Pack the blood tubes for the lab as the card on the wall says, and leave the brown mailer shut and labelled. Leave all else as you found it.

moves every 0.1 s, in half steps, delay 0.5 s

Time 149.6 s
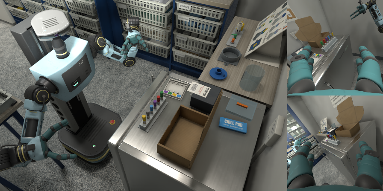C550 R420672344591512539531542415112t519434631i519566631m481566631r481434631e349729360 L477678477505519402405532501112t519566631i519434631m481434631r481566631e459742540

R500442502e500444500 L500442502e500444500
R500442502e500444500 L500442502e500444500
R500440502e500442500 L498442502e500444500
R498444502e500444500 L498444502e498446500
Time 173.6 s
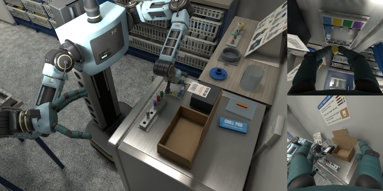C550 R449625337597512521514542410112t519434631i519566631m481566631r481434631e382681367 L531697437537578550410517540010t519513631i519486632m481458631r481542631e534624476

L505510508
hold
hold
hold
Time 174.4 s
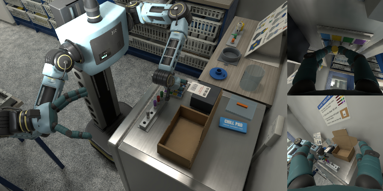C550 R449625337597512521514542410112t519434631i519566631m481566631r481434631e382681367 L531705435539577550411518541010t519513631i519486632m481458631r481542631e533628473

Lt500507499
Lt500497500i500499499
Lt500494501i500502500
Lt500494501
hold
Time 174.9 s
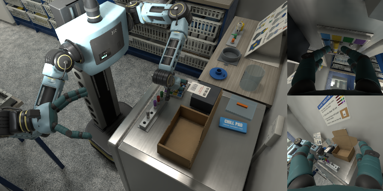C550 R449625337597512521514542410112t519434631i519566631m481566631r481434631e382681367 L531705435539577550411518541032t519526631i519479632m481458631r481542631e533628473

hold
hold
hold
L497474512498500502500
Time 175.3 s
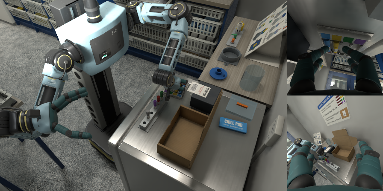C550 R449625337597512521514542410112t519434631i519566631m481566631r481434631e382681367 L531705435539577550411518541029t519523631i519478631m481458631r481542631e533628473

L495452518494502504500
L485442511479504515500
L476448496460506527500
L471460482448508537500
L470468474439510542500
L468474472437510542500
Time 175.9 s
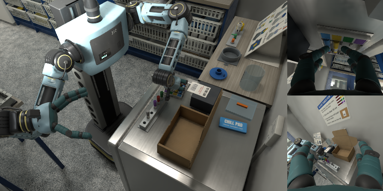C550 R449625337597512521514542410112t519434631i519566631m481566631r481434631e382681367 L531703436538578550410518541026t519521631i519479631m481458631r481542631e534626475

L468476470435510544500e535514605
L468478470435510544500
L468478470433510546500
L466480472433510546500
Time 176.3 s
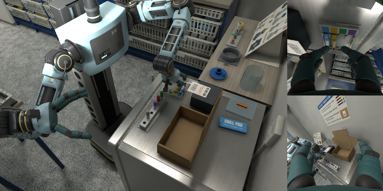C550 R449625337597512521514542410112t519434631i519566631m481566631r481434631e382681367 L527696435528591531410514541026t519521631i519479631m481458631r481542631e539622488

L468480470433510546500
L468482470435510544500
L470482472437510542500
L475486476448508535500
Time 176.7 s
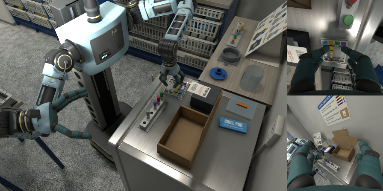C550 R449625337597512521514542410112t519434631i519566631m481566631r481434631e382681367 L522692428507600495410508542026t519521631i519479631m481458631r481542631e544626504

L481488483458504527500
L489494489473502518500
L492498495485502511500
hold
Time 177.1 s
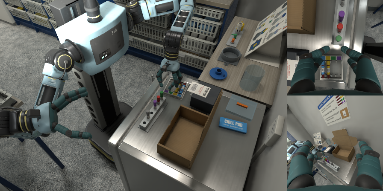C550 R449625337597512521514542410112t519434631i519566631m481566631r481434631e382681367 L515689422480588457411502546026t519521631i519479631m481458631r481542631e546635519

L498500500
hold
hold
hold
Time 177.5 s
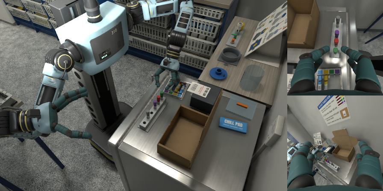C550 R449625337597512521514542410112t519434631i519566631m481566631r481434631e382681367 L513687419469576442412500548026t519521631i519479631m481458631r481542631e546640526

L498516502
L498534500e502504496
L498548500
L498550500
L498544502
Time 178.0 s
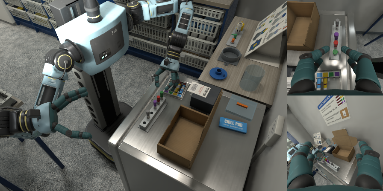C550 R449625337597512521514542410112t519434631i519566631m481566631r481434631e382681367 L512687418468574441412500548026t519521631i519479631m481458631r481542631e546640526

L500536502
L500524504
hold
hold
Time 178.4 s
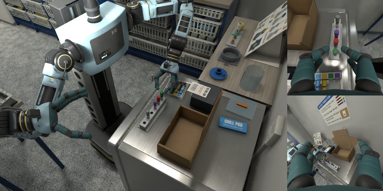C550 R449625337597512521514542410112t519434631i519566631m481566631r481434631e382681367 L512693418468574441412500548026t519521631i519479631m481458631r481542631e546642525

hold
hold
Lt500491500i500509500
hold
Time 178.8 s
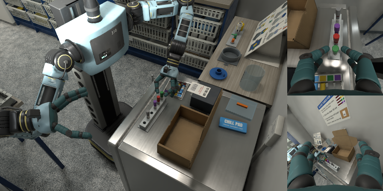C550 R449625337597512521514542410112t519434631i519566631m481566631r481434631e382681367 L512698418468574442412500548026t519521631i519479631m481458631r481542631e546643524

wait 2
Lt500496500i500505499
Lt500494499i500507497
Lt500493498i500509496
Lt500492497i500511495
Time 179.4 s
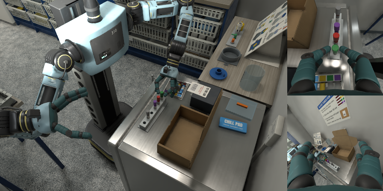C550 R449625337597512521514542410112t519434631i519566631m481566631r481434631e382681367 L512698418468574442412500548014t519515631i519485632m481458631r481542631e546643524

Li500513494
Lt500492496i500515494
hold
hold
hold
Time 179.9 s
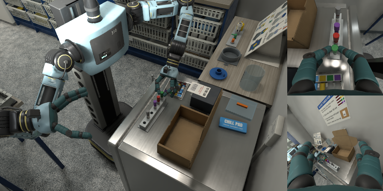C550 R449625337597512521514542410112t519434631i519566631m481566631r481434631e382681367 L512698418468574442412500548011t519513632i519485632m481458631r481542631e546643524

L500476502
L500450502
L500424502
L500416506504500496500
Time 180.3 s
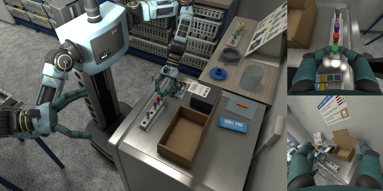C550 R449625337597512521514542410112t519434631i519566631m481566631r481434631e382681367 L512698418468574442412500548011t519513631i519486631m481458631r481542631e546643524

L507434516519498487500
L516464527537498478500e500450468
L524494536552496469500e499442448
L528510538558494466500
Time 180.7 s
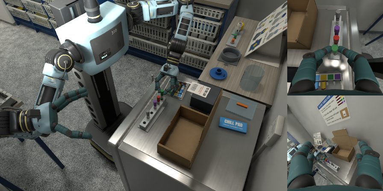C550 R449625337597512521514542410112t519434631i519566631m481566631r481434631e382681367 L512692418468574441412500548011t519513631i519486631m481458631r481542631e546642525

L527518540562494464500
L527520542563494462500
L527520544563494462500
L529520544563494460500
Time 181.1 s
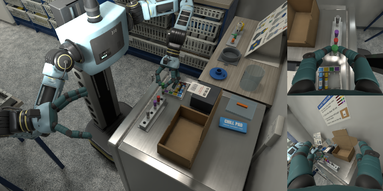C550 R449625337597512521514542410112t519434631i519566631m481566631r481434631e382681367 L514685422475585454412500547011t519513631i519486631m481458631r481542631e546635522

L529522542563494462500e476464406
L529522542563496462500
L527524542563496462500
L527522540558496464500
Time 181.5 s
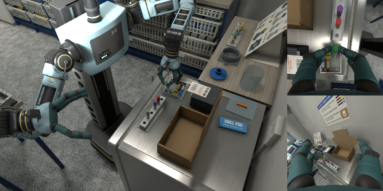C550 R449625337597512521514542410112t519434631i519566631m481566631r481434631e382681367 L520689430497599489410502544011t519513631i519486631m481458631r481542631e545627510

L522520533550496469500
L516516525538496476500
L511510517523498485500
L505506512513500491500
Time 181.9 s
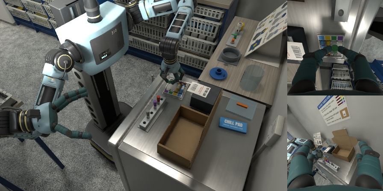C550 R449625337597512521514542410112t519434631i519566631m481566631r481434631e382681367 L525692437516596524410505543011t519513631i519486631m481458631r481542631e542622496

hold
L500500506502500498500
hold
L500500502
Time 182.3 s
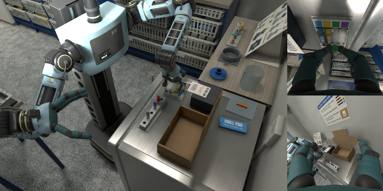C550 R449625337597512521514542410112t519434631i519566631m481566631r481434631e382681367 L527694441526587542410506543011t519513631i519486631m481458631r481542631e538622486

hold
hold
hold
L496514496500502502500
L495530490498502504500
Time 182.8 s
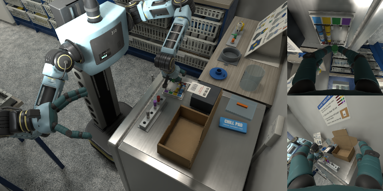C550 R449625337597512521514542410112t519434631i519566631m481566631r481434631e382681367 L528695441528585545410507543011t519513631i519486631m481458631r481542631e538622485

L493542486
L495544486498502504500
L497538492
L498530496
L502520504
L503510508
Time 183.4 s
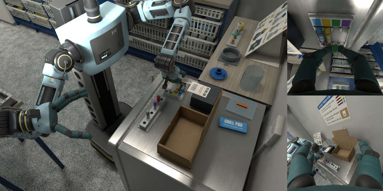C550 R449625337597512521514542410112t519434631i519566631m481566631r481434631e382681367 L527697440527585544410506544011t519513631i519486631m481458631r481542631e538624483

hold
hold
hold
hold
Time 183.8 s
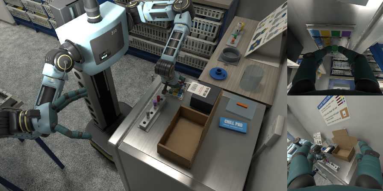C550 R449625337597512521514542410112t519434631i519566631m481566631r481434631e382681367 L527703438526586544410505544011t519513631i519486631m481458631r481542631e538628481

Lt500512500i500491500
Lt500517499i500490499
L500500504t500517498
Lt500508500i500493500
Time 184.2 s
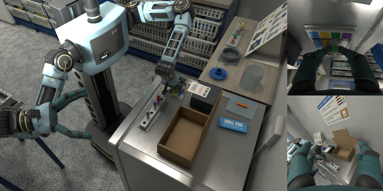C550 R449625337597512521514542410112t519434631i519566631m481566631r481434631e382681367 L527704439526586543410505544011t519513631i519486631m481458631r481542631e538628481

Lt500497501i500499500
Lt500493502i500502501
Lt500493501
Li500502500
hold
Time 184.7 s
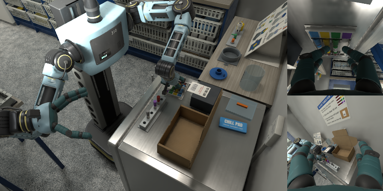C550 R449625337597512521514542410112t519434631i519566631m481566631r481434631e382681367 L527704439526586543410505544036t519529630i519477631m481458631r481542631e538628481

hold
L501476510
L501456514496500502500e503472522
L494440506482498507500
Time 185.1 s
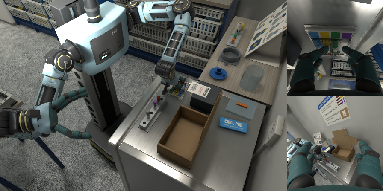C550 R449625337597512521514542410112t519434631i519566631m481566631r481434631e382681367 L527704439526586543410505544028t519522631i519478631m481458631r481542631e538628482

L481442489465494514500
L468450470449492521500
L461460455438492526500
L455470447434492528500
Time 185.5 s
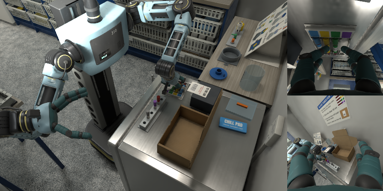C550 R449625337597512521514542410112t519434631i519566631m481566631r481434631e382681367 L527702440526586543410505544027t519521631i519479631m481458631r481542631e538626483

L452474443432492530500
L448478438432492530500
L446480434432492530500e515522549
L446482432434492530500
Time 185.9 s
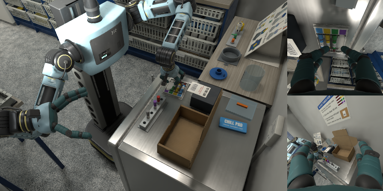C550 R449625337597512521514542410112t519434631i519566631m481566631r481434631e382681367 L523694436517596522409507540026t519521631i519479631m481458631r481542631e541622493

L446484430432492530500
L448486431434494530500
L452490433436494530500
L460492443446496525500
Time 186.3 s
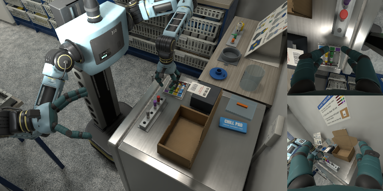C550 R449625337597512521514542410112t519434631i519566631m481566631r481434631e382681367 L515690425502599486406507533026t519521631i519479631m481458631r481542631e544625502

L469496458459498519500
L480498475473498512500
L489500487
L496500496492500503500
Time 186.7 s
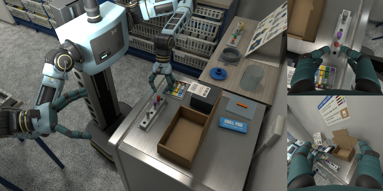C550 R449625337597512521514542410112t519434631i519566631m481566631r481434631e382681367 L507687412490587452404504527026t519521631i519479631m481458631r481542631e546630507

hold
hold
hold
L498516502
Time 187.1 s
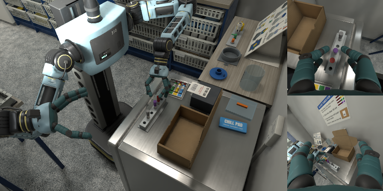C550 R449625337597512521514542410112t519434631i519566631m481566631r481434631e382681367 L503687406483575436403500525026t519521631i519479631m481458631r481542631e547635508

L498534500
L498548500e501516488
L500552500
L500546502
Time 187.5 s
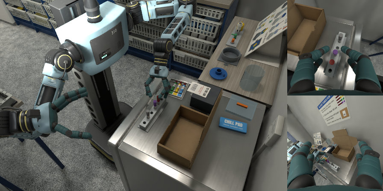C550 R449625337597512521514542410112t519434631i519566631m481566631r481434631e382681367 L503687405483574435403500526026t519521631i519479631m481458631r481542631e547635509

L500536504
L500522504
hold
hold
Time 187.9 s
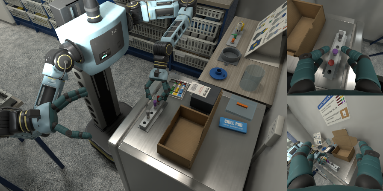C550 R449625337597512521514542410112t519434631i519566631m481566631r481434631e382681367 L503693405483574435403500526026t519521631i519479631m481458631r481542631e547637507

hold
hold
Lt500491500i500509500
hold
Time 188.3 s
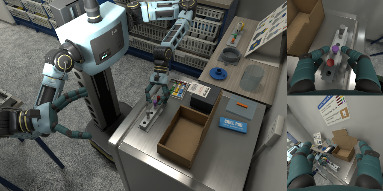C550 R449625337597512521514542410112t519434631i519566631m481566631r481434631e382681367 L503698405483574435403500526026t519521631i519479631m481458631r481542631e547640507

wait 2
Lt500496499i500505500
Lt500495498i500507499
Lt500494498i500509498
Lt500493497i500510497
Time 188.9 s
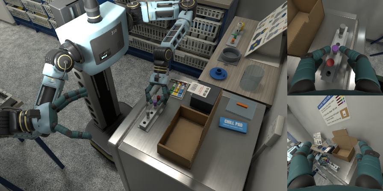C550 R449625337597512521514542410112t519434631i519566631m481566631r481434631e382682367 L503698405483574435403500526014t519515631i519485631m481458631r481542631e547640507

Lt500492497i500512495
Li500513494
hold
hold
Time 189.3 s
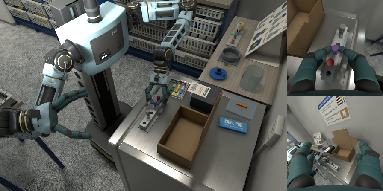C550 R449625337597512521514542410112t519434631i519566631m481566631r481434631e382682367 L503698405483574435403500526012t519513631i519486632m481458631r481542631e547640507

L500474502
L500446502
L498418504502500500500
L491406509506500498500
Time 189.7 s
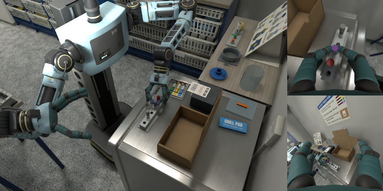C550 R449625337597512521514542410112t519434631i519566631m481566631r481434631e382682367 L503698405483574435403500526011t519513631i519486632m481458631r481542631e547640507

L472410528523500489500
L459422551541502481500e476414462
L473448570558502472500
L503472582566504466500
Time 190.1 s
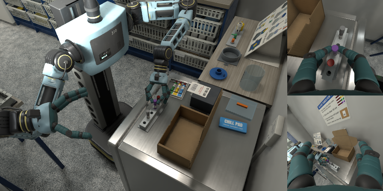C550 R449625337597512521514542410112t519434631i519566631m481566631r481434631e382682367 L503692405483574435403500525011t519513631i519486632m481458631r481542631e547637508

L540500587568504464500
L568518591570504464500
L584536592570502464500
L588548592573502463500e488486469
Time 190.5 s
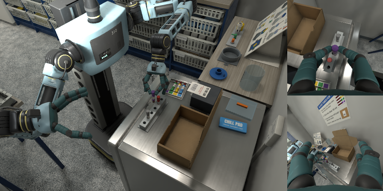C550 R449625337597512521514542410112t519434631i519566631m481566631r481434631e382681367 L498679411489586449404503526011t519513631i519486632m481458631r481542631e544625504

L580558591571502462500e486490461
L570562589568504464500
L551556577558502470500
L534546562544502475500
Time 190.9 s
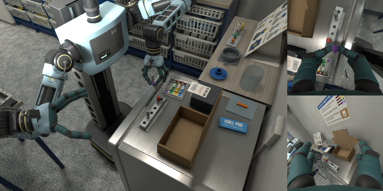C550 R449625337597512521514542410112t519434631i519566631m481566631r481434631e382681367 L505680424504598480405510530011t519513631i519486632m481458631r481542631e541619500

L519530539527502484500
L509518523
L503508510506500496500
hold
